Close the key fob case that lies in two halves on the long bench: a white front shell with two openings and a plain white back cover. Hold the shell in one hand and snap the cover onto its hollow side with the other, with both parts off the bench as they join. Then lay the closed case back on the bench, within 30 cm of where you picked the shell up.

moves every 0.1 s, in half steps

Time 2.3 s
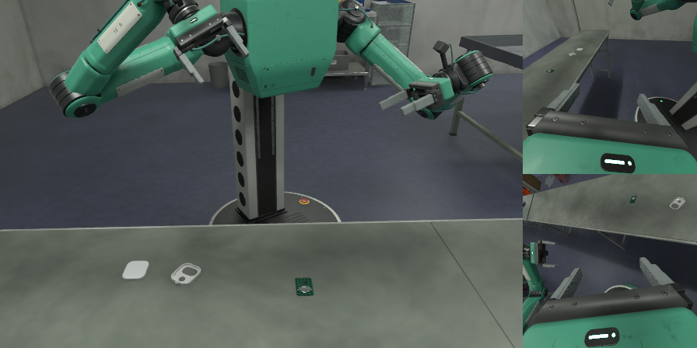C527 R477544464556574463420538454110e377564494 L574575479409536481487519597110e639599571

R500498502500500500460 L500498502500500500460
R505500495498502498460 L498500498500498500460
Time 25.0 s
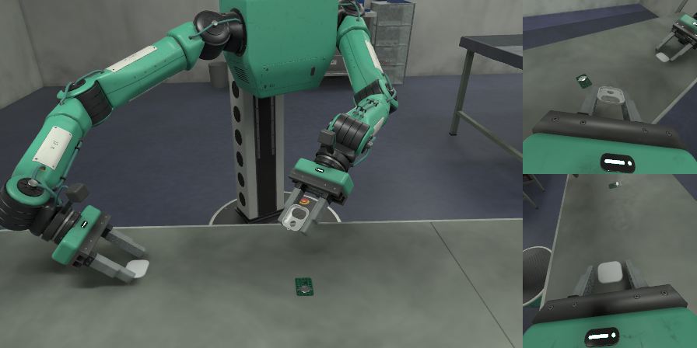C527 R439614386577564500501500400057e389565479 L508602397445557439425500566042e576580516

R503496508498500502500
R503500506
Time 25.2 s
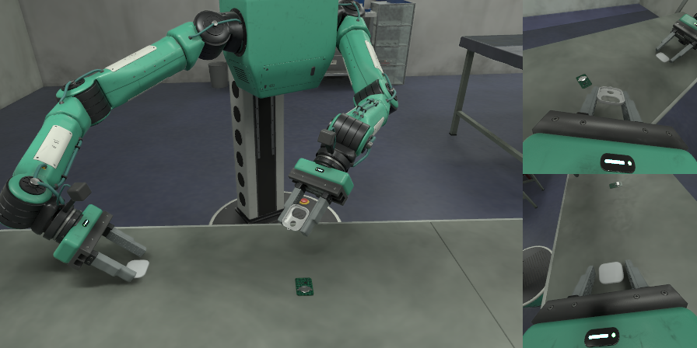C527 R439614387577564500501499400057e389565479 L509602397445557439425500566042e576580516

R500502504
R500502504
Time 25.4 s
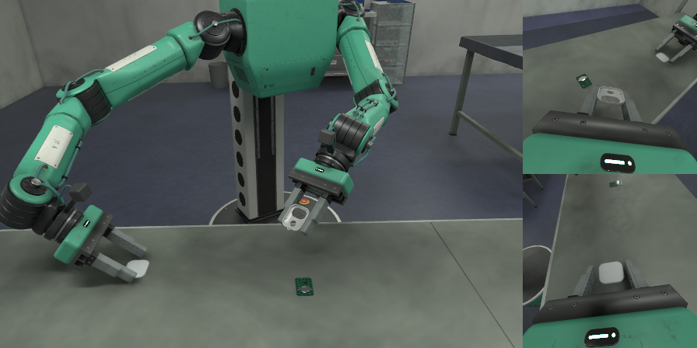C527 R440615387576564500501499400057e388565479 L509602397445557439425500566042e576580516

hold
hold
hold
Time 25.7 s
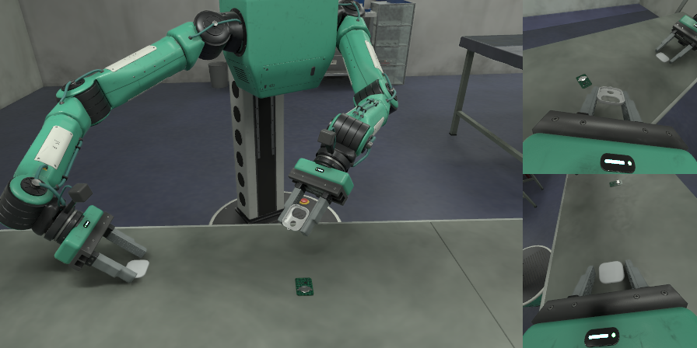C527 R439615387577564500501499400057e388565479 L509602397445557439425500566042e576580516

R500498502500500500488
hold
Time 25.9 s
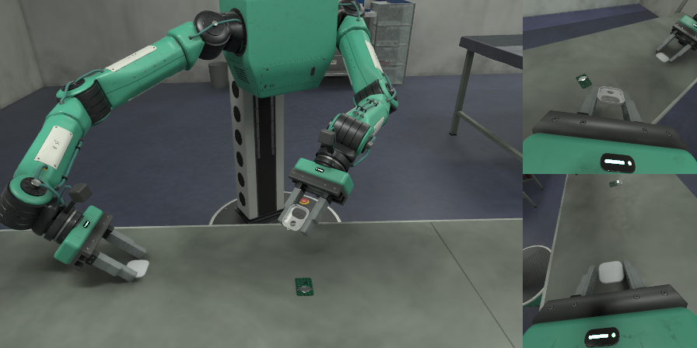C527 R439615387577564500501499400047e388565479 L509602397445557439425500566042e576580516

hold
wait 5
R502486504500500500490
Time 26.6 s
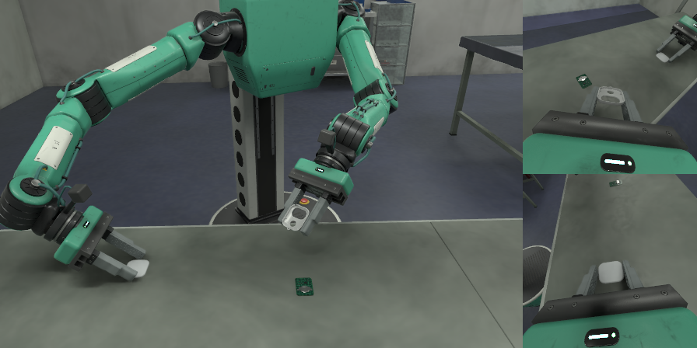C527 R439615387577564500501499400047e389565479 L509602397445557439425500566042e576580516

R502472504
R504454504500502500500
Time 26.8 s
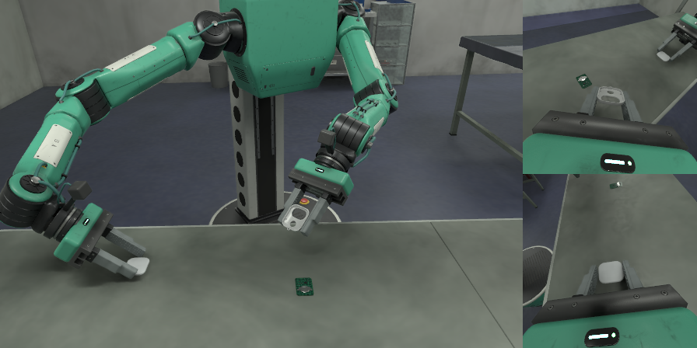C527 R440613387577564500501499400047e388564479 L508602397445557439425500566042e576580516

R514442502504506500500
R543440505512512497500
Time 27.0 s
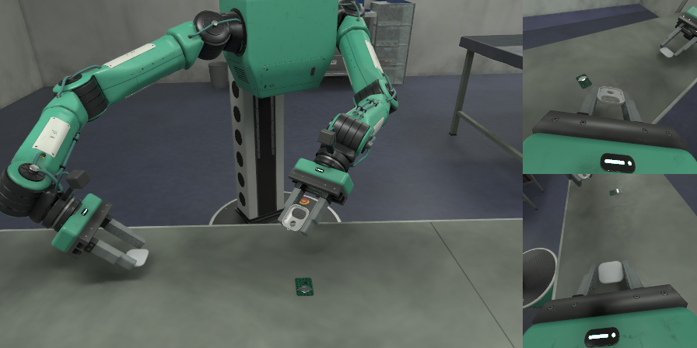C527 R441607387577564499499500400047e387561480 L508602397445557439425500566042e576580516

R571448506517520494500
R586460508523526491500
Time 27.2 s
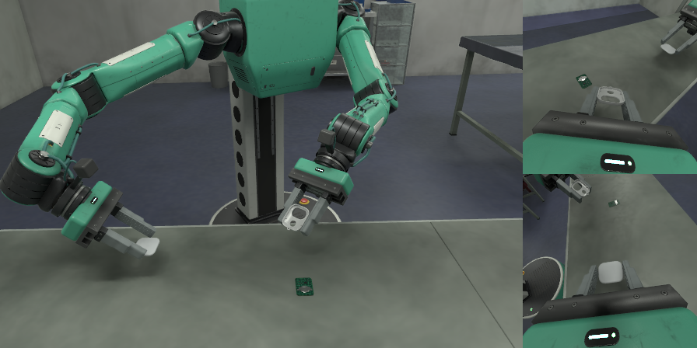C527 R448602387578563498492507401047e386560480 L509602397445557439425500566042e576580516

R589466508525528489500
R591470507525528489500
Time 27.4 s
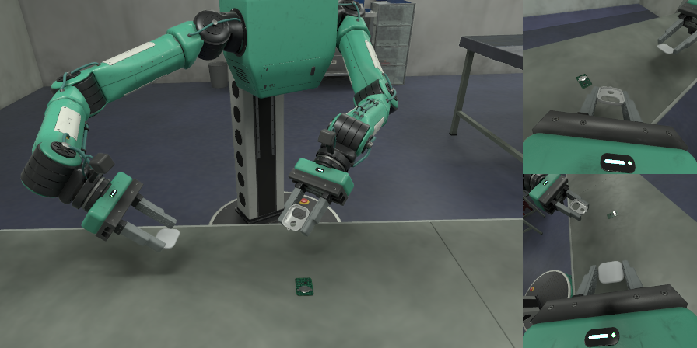C527 R455599388579561497485514402047e386560480 L509602397445557439425500566042e576580516

R593470507523526491500
R592470509523526491500
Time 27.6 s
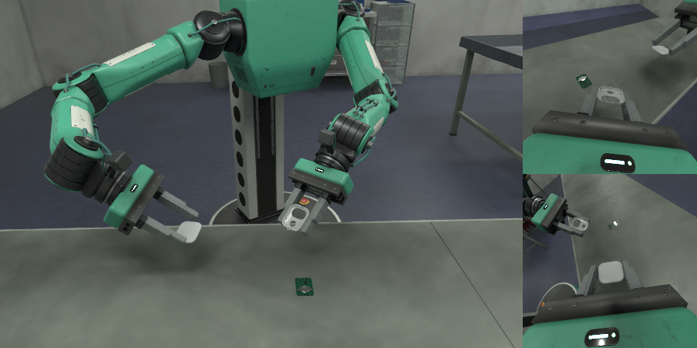C527 R465596388581558494476524406047e388561479 L508602397445557439425500566042e576580516

R589470508525528491500
R591470507525528491500
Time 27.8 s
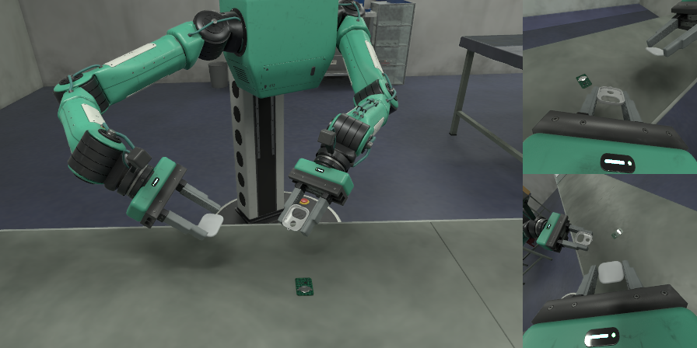C527 R477592389582556490466535413047e389562478 L509602397445557439425500566042e576580516

R591472507525528491500
R591472507523528491500
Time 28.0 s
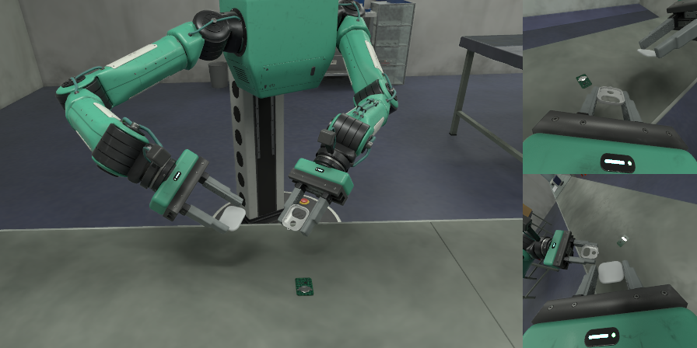C527 R484591389583555488460542418047e391562476 L509602397445557439425500566042e576580516

R589474508523526491500
R582484513521524491500
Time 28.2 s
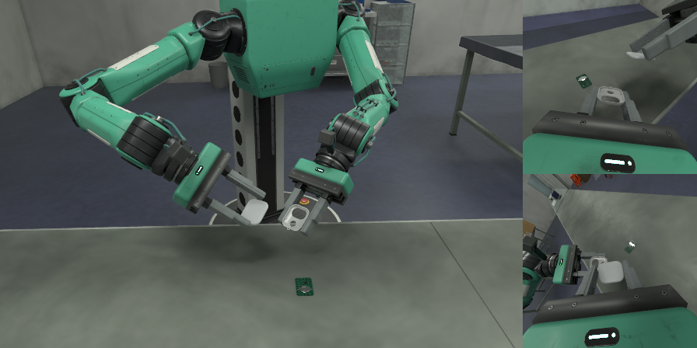C527 R496587390583553483453552429047e394563473 L509602397445557439425500566042e576580516

R572500516517520494500
R548518518512512497500
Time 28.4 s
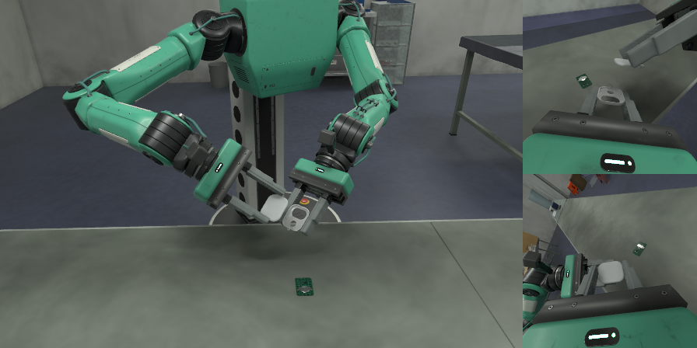C527 R504587391583552481449558437047e397564471 L509602397445557439425500566042e576580516

R528530519
R514530516
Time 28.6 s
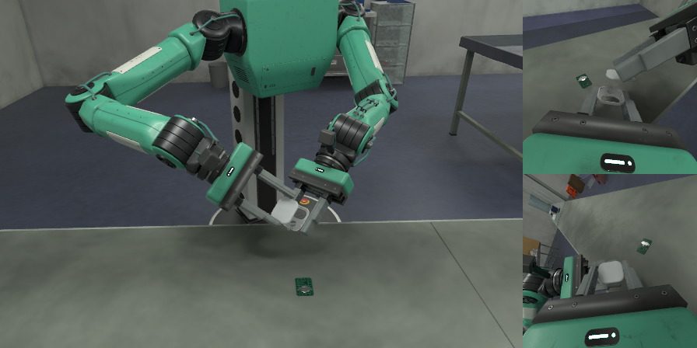C527 R508591393583552480448560439047e397566471 L509602397445557439425500566042e576580516

R508520513
R505510509
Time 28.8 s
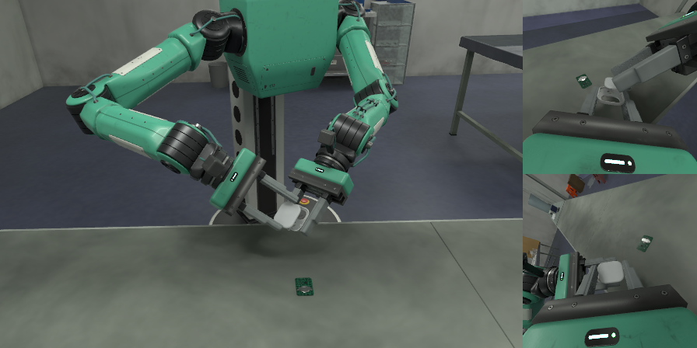C527 R509593394583552480448560439047e397567472 L508602397445557439425500566042e576580516

R503504506
R502502504
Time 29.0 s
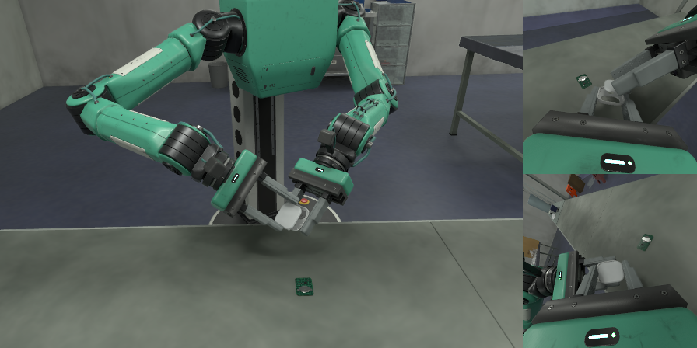C527 R509594395583552480448560439047e397567472 L509602397445557439425500566042e576580516

hold
hold
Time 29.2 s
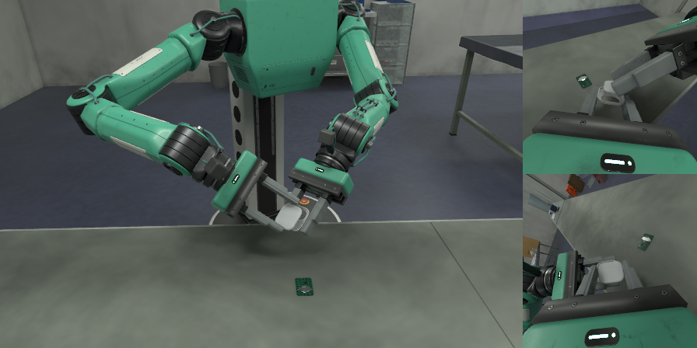C527 R509594395583552480448560439047e398567472 L509602397445557439425500566042e576580516

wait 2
R506496503
R515496504500500498500
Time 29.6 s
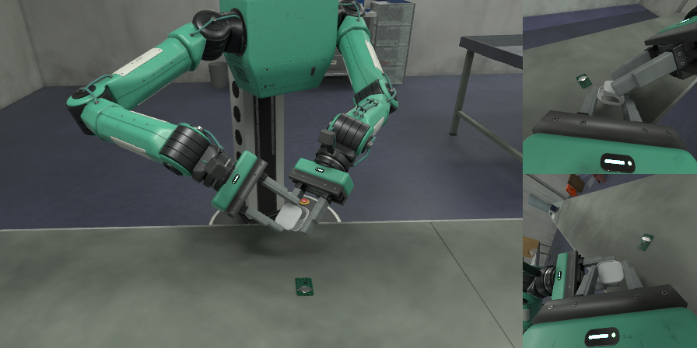C527 R509594395583552480448560439047e398567471 L509602397445557439425500566042e576580516

R517498504
R513500505
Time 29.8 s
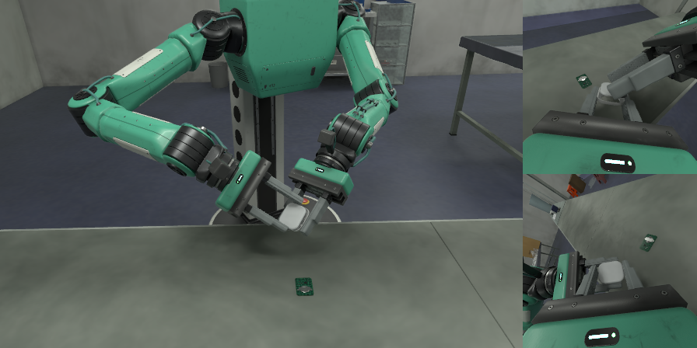C527 R511594395584551481449560439047e399568471 L509602397445557439425500566042e576580516

R506500503
R503500506
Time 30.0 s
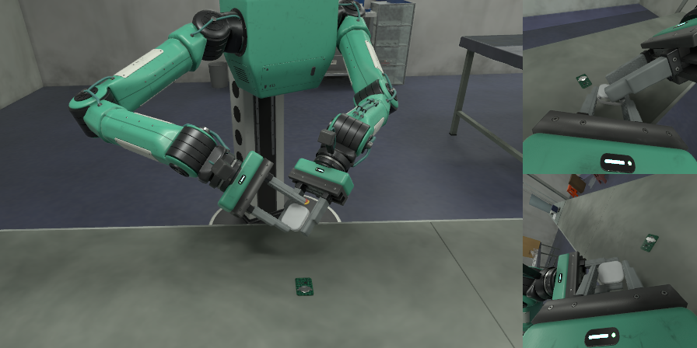C527 R512595395584551481449560439047e399568471 L509602397445557439425500566042e576580516

R503500506
R503502506
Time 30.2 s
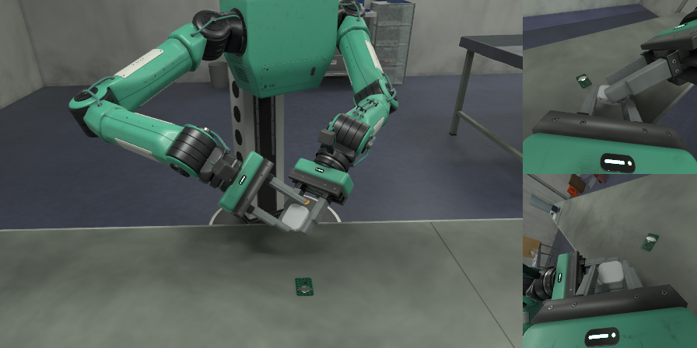C527 R512595395584551480449560439047e399568471 L508602397445558439425500566042e576580516

R505504505
R505506507
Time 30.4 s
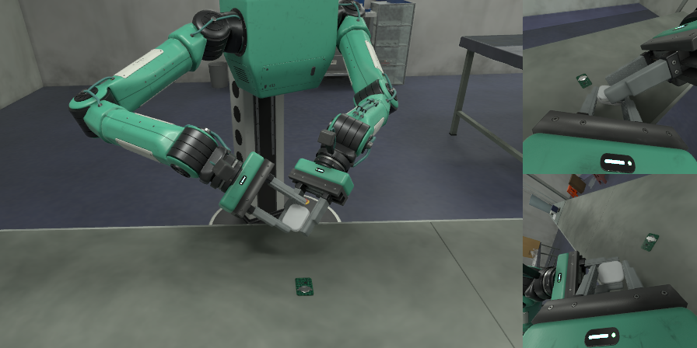C527 R512595395584551480449560439047e399568471 L509603397446558439425500566042e576580516

R505508509
R507510511
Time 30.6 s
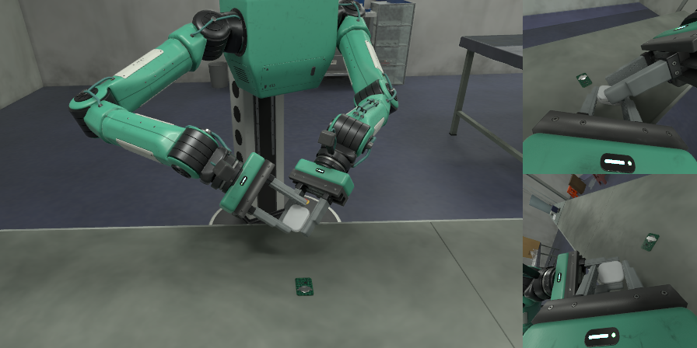C527 R513596396584551480448560439047e399568471 L509603397446558439425500566042e576581516

R508514513
R508514513
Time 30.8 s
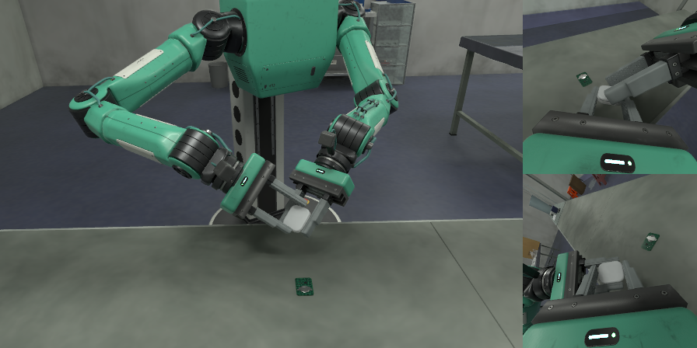C527 R513596396584551479448560439047e399568471 L509603397446559440425499566042e576581516

R508514513
hold
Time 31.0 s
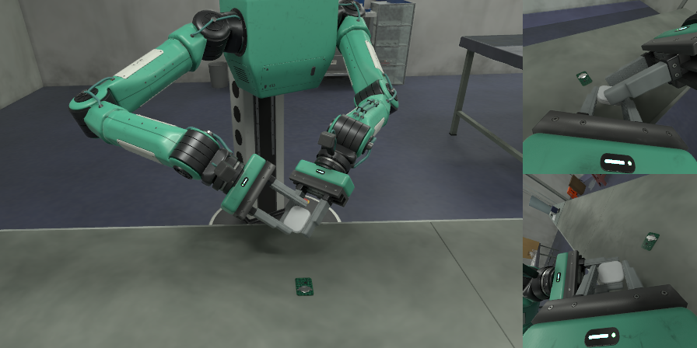C527 R513597396583551479448559439047e399569471 L509604397446559440425500566042e576581516

hold
hold
R503504508502498502513
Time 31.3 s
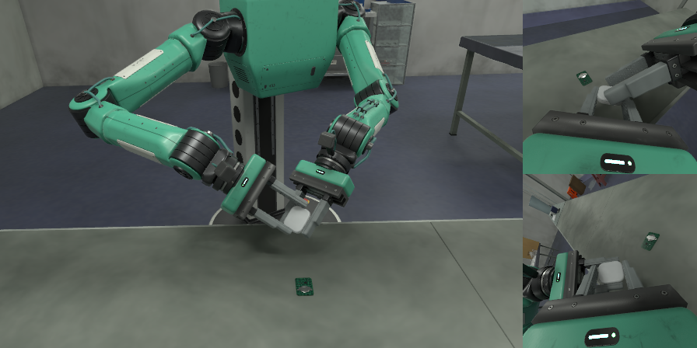C527 R513597396583551479448559439047e399569471 L509604397446559440425500566042e576581516

R500500504
R498496500502498500500
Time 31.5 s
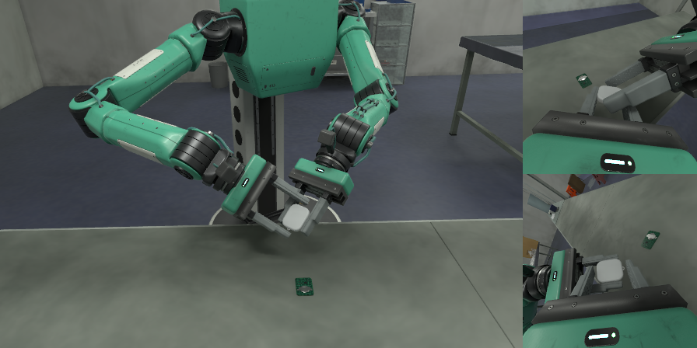C527 R513597397583552479448559439060e399569471 L509602397446558439425500567042e576580516

R495488495
hold
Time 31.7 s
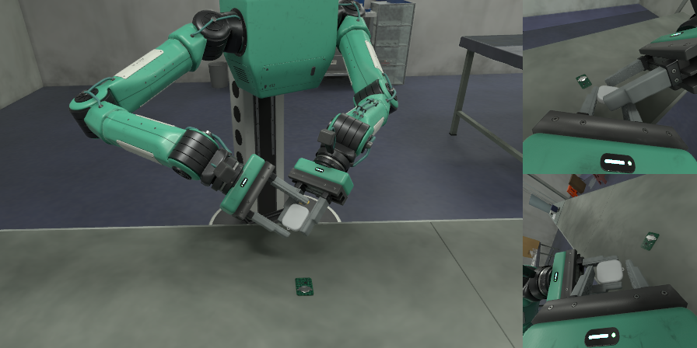C527 R512596396584551480449560439060e399569471 L508602397445557439425500566042e576580516

hold
hold
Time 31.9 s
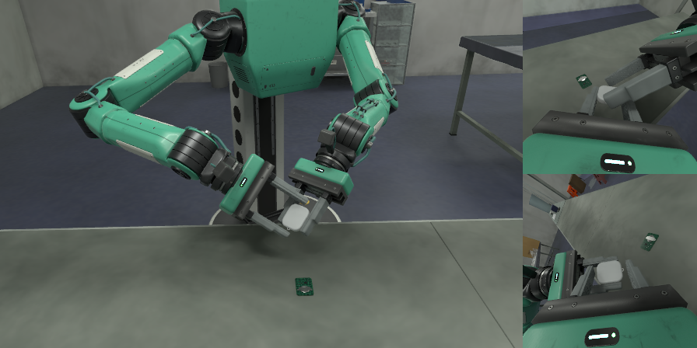C527 R512596395584551480449560439060e399569471 L509602397445557439425500566042e576580516

R500496504500500500489
hold
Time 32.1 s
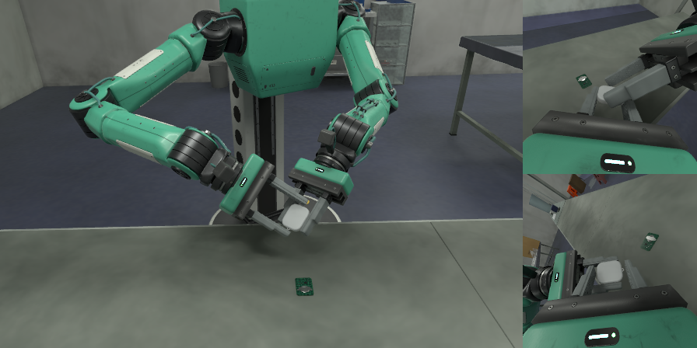C527 R512596396584551480449560439051e399569471 L508602397445557439425500566042e576580516

R500498502
hold
R500498502500500500497
hold
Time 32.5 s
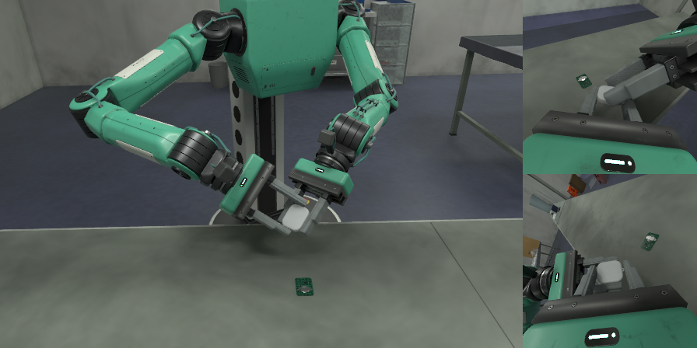C527 R512596396584551480449560439051e399569471 L508602397446558439425500566042e576580516

R500496502500500500497
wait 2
L500498504500500500520
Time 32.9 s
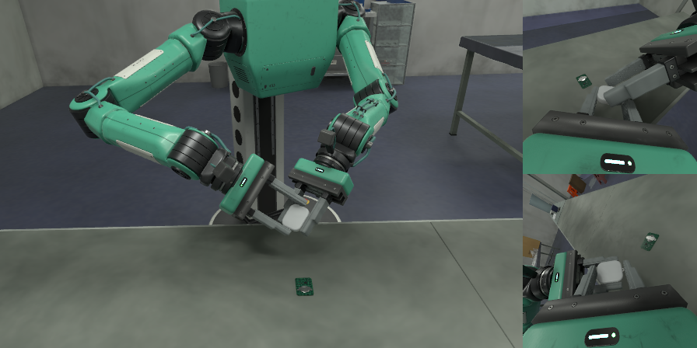C527 R512596396584551480449560439051e399569471 L508602397446558439425500566042e576580516

hold
hold
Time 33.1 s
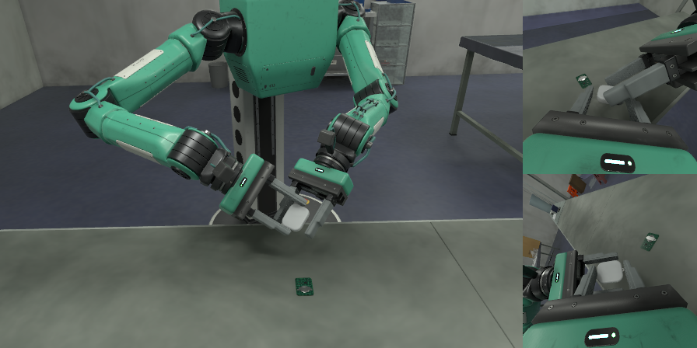C527 R512596395584551480449560439051e399569471 L508602397446558439425499566062e576580516

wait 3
R498490498
R491482493 L502496504
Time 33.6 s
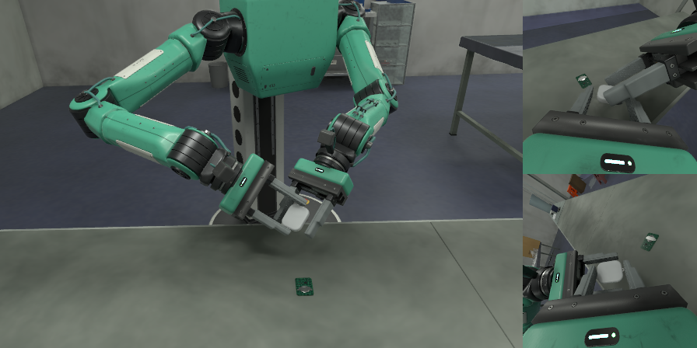C527 R512596395584551480449560439051e399568471 L508602397446558439425499566062e576580516

R476480485495502507500 L505492505
R461486478487504512500 L507490509
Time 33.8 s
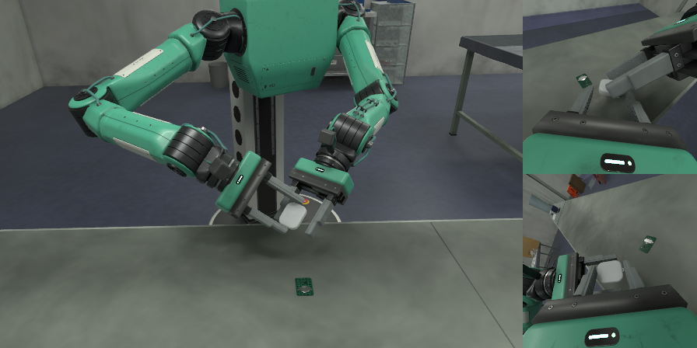C527 R511594394583551480448560439051e399567471 L509602397446558439425499566062e576580516

R449498474482506516500 L510484515
R440512473478508521500 L514480518
